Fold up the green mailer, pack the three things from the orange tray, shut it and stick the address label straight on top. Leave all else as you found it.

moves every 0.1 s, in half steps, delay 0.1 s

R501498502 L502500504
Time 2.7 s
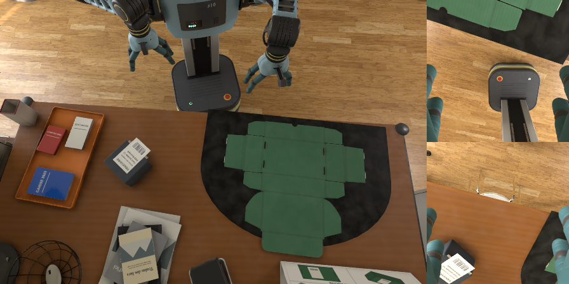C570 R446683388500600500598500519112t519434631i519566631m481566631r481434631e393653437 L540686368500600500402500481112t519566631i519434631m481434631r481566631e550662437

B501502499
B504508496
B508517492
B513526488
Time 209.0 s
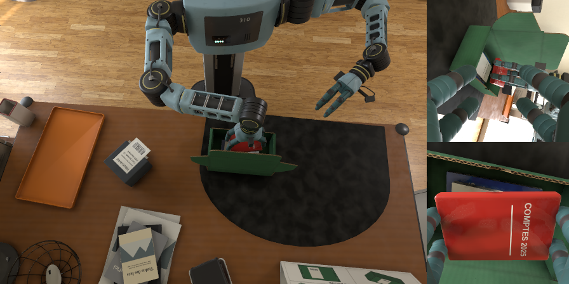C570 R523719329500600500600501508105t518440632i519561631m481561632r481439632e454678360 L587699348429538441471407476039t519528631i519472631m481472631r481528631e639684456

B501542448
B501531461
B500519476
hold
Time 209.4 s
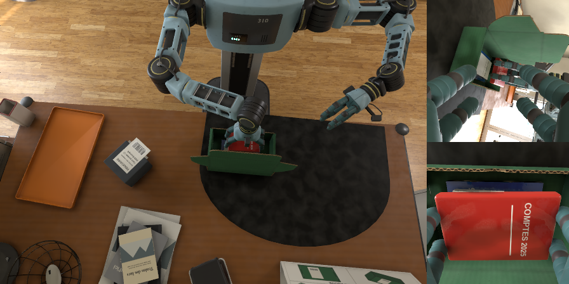C570 R522719329499600500600501492105t518440632i519561631m481561632r481439632e459678371 L589699338420537452468407480039t519528631i519472631m481472631r481528631e657684436

hold
hold
hold
hold
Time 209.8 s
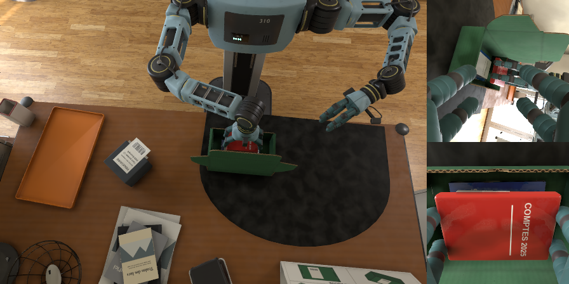C570 R521719329500600500600500491105t518440632i519561631m481561632r481439632e459678372 L587699337420538454467407481039t519528631i519472631m481472631r481528631e658684434

hold
hold
hold
R494518488
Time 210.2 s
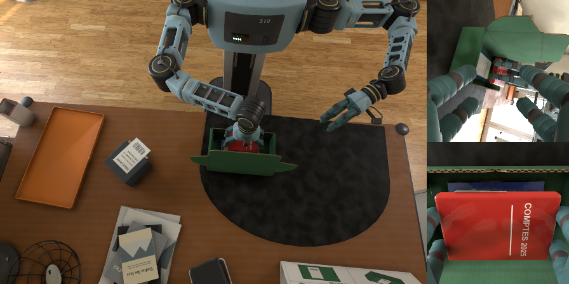C570 R522719329499600500600501491105t518440632i519561631m481561632r481439632e459678372 L588699337420538454468407481039t519528631i519472631m481472631r481528631e658684435

R492540475t500514503i500477504r500520504
R492564475
R494572488499502498500
R496564497
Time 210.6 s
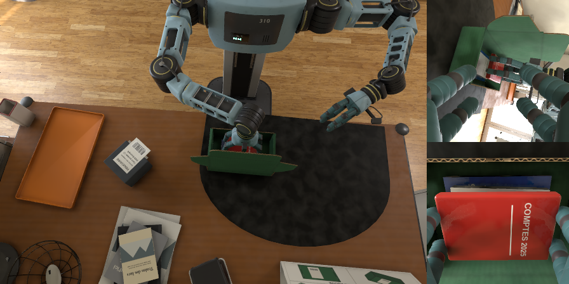C570 R521725326499600500600501491105t518440632i519561631m481561632r481439632e460680372 L588699337420538454468407481039t519528631i519472631m481472631r481528631e658684435

R497546504
R497524504
hold
hold
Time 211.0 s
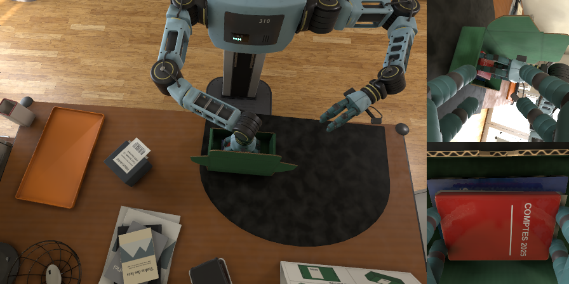C570 R521734325500600500599500490105t518440632i519561632m481561632r481439632e460684372 L588699337420538454468407481039t519528631i519472631m481472631r481528631e658684435

hold
R498500501t500507502i500488503m500489503r500510503
Rt500499500i500499500m500499500r500499500
Rt500498500i500502500m500502500r500498500
Rt500497500i500503500m500503500
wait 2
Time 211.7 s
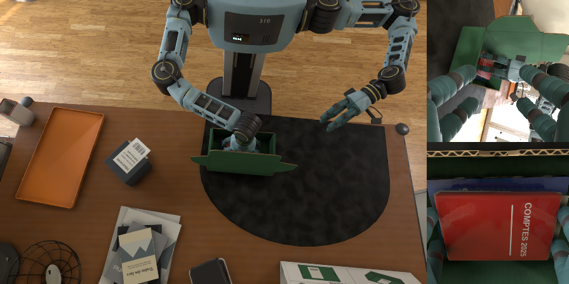C570 R521735325500600500599500490112t518436631i519564631m481564631r481436632e460684372 L588699337420538454468407481039t519528631i519472631m481472631r481528631e658684435

R499500503
hold
R499486503
R499460503
R499434503
R499422503t500499500i500501500r500499500
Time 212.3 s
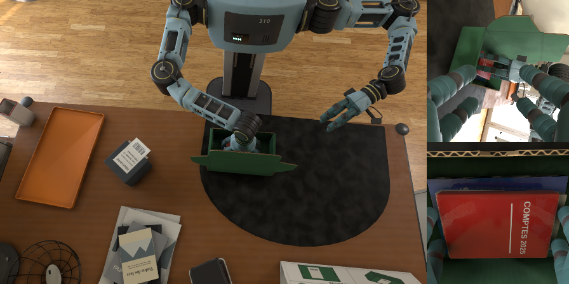C570 R521734325500600500599500490112t518435631i519565631m481565632r481436632e460684372 L588699337420538454468407481039t519528631i519472631m481472631r481528631e658684435

R499434503m500501500r500498500
R496460502
hold
Rr500499500
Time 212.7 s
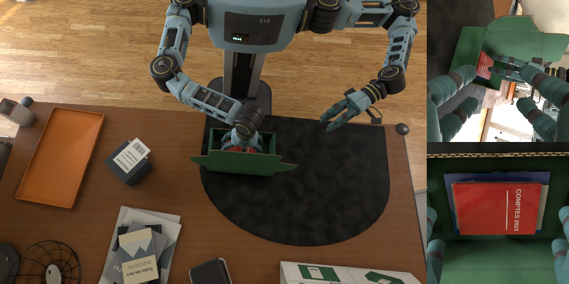C570 R521722325500600500599500490112t518434631i519566631m481565631r481435632e460678372 L588699337420538454468407481039t519528631i519472631m481472631r481528631e658684435

Rr500500499
hold
hold
Rr500499500
R497500504
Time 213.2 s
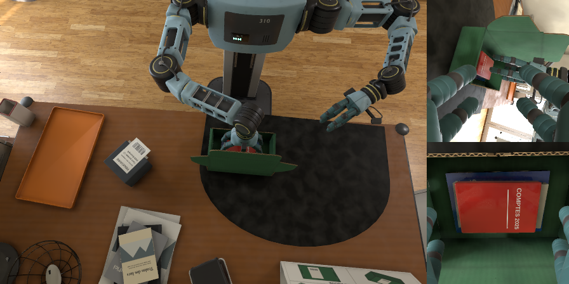C570 R520721325500600500599500490112t518434631i519566631m481566631r481434631e460678372 L588699337420538454468407481039t519528631i519472631m481472631r481528631e658684435

hold
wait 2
R468480512495482491500t500506500i500494500m500494500r500506500 L505494493517498503500t500494500i500505500m500505500r500495500
R438460520488466481500t500512500i500488500m500488500r500512500 L512488483534498505500
R414444525485452474500t500511500i500489500 L517484476547496508500t500494500i500505500r500495500
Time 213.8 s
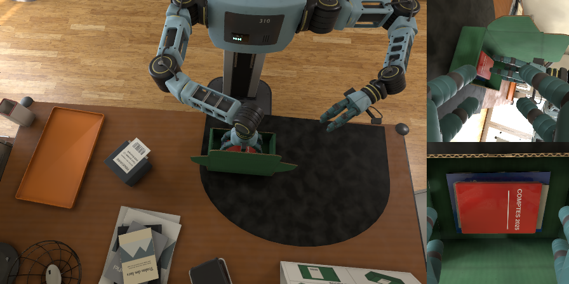C570 R520721326501600499600499492112t518436631i519565631m481565632r481435631e459678372 L588699337420538454468408479037t519526631i519473631m481473631r481527631e658684434

R409440528484450472500t500510499i500489499m500490499r500510499 L514482475549496509500i500505500m500504500r500496500
R409438528486448471500t500511499i500489499m500490499r500510499 L514482475550494510500t500495498i500507498m500507498r500493498
R411438527486448471500t500511500i500489500m500490500r500511500 L513482473549494509500t500499500i500502500m500503500r500498500
R411440527486448471500t500512500i500488500m500489500r500512500 L509480473551494508500
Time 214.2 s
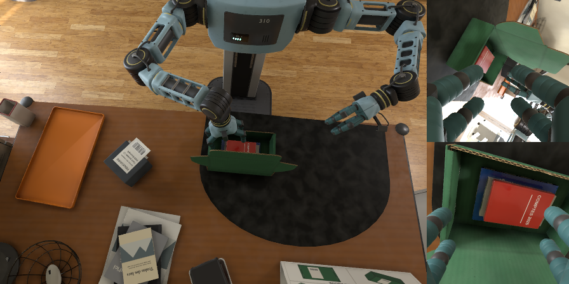C570 R507712329516598493597486517086t519449631i519552631m481552631r481447631e438679380 L591697333419545463472414456026t519520631i519479631m481478631r481522631e658681425

R411440527484448472500t500513500i500488500m500488500r500512500 L502480472550494506500m500499501
R415440523483450471500t500512500i500488500m500489500r500512500 L491478473550494506500
R424442518481450471500t500512500i500488500m500488500r500512500 L480474474550494506500
R437444509478450471500t500512500i500488500m500488500r500512500 L462470474550494506500
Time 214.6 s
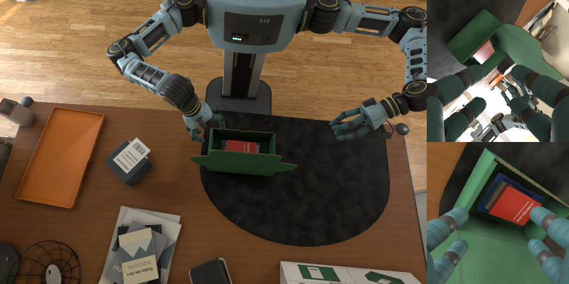C570 R491701334537593491582472550054t519467631i519536631m481538631r481462631e424680391 L592693328417551477479433429024t519520631i519480631m481480631r481520631e657678414

R451446500475452472500t500507500i500488500m500488500r500512500 L443466475549494504500
R466446490472454472500t500505500i500495500m500489500r500511500 L423462476546494502500e465466421
R478448484470456472500t500503500i500495500m500494500r500505500 L409460479542492499500
R491450478466458472500i500497499m500498499r500502499 L401458481539492498500
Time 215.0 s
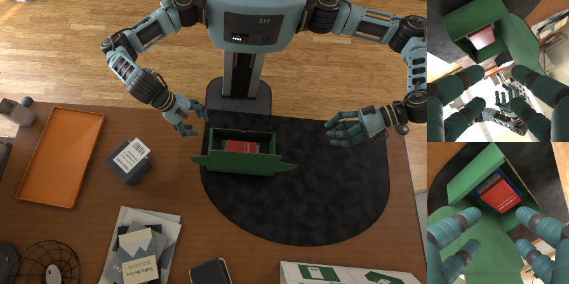C570 R482691334554584492558469575030t519477631i519524631m481524631r481476631e418682397 L584688323416554490483457411024t519520631i519480631m481480631r481520631e652674401

R501452470464460473500t500506498i500490497m500492497r500508497 L399458482537492497500
R507454465463462472500t500502499i500497499m500496499r500504499 L400460479537494497500
R511456456463462472500t500505499i500493498m500491498r500508498 L401460474537494497500
R515460441461464472500t500498501i500502501m500502501r500498501 L412464455538492496500
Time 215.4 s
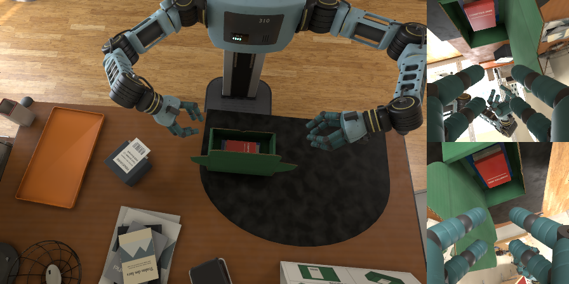C570 R482683330567573492536477590020t519482630i519518630m481519630r481481630e420683395 L569682320417556498486476404024t519520631i519480631m481480631r481520631e644667388

R518468430462466474500 L425470441537492497500
R515480445472478480500i500504502r500496502 L453482452526494498500
hold
R504496494494498496500 L496496496
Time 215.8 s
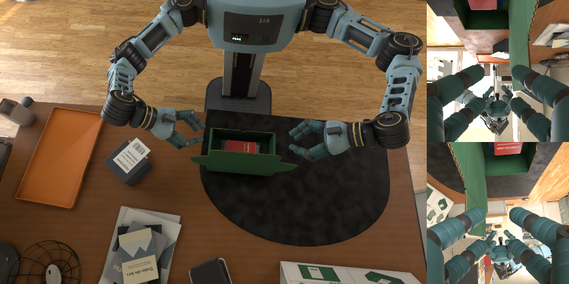C570 R485676318581558494511495599022t519481631i519519630m481519631r481481630e428683387 L553676311419558509489501401024t519520631i519480631m481480631r481520631e629662375

R503496505
hold
hold
R500500500
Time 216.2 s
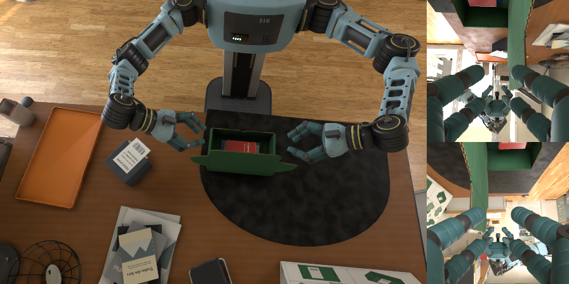C570 R485676318582557493510498600024t519481631i519520631m481520631r481480631e428683387 L553676311419557509490502401024t519520631i519480631m481480631r481520631e627662374

L502500504
hold
hold
hold
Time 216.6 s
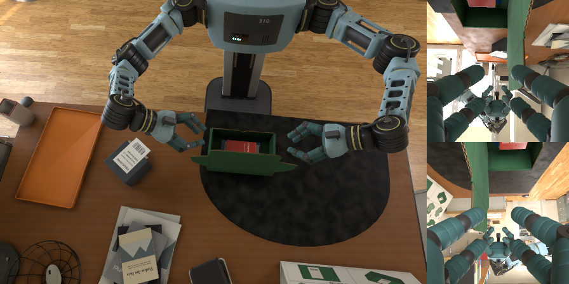C570 R485676317582557493510498599024t519481631i519520631m481520631r481480631e428683387 L553676310419557509490502401024t519520631i519480631m481480631r481520631e628662374

L501500502
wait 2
R509504473 L495504473
R522510446 L487512448
R541526443 L466526450502500499500e431502461
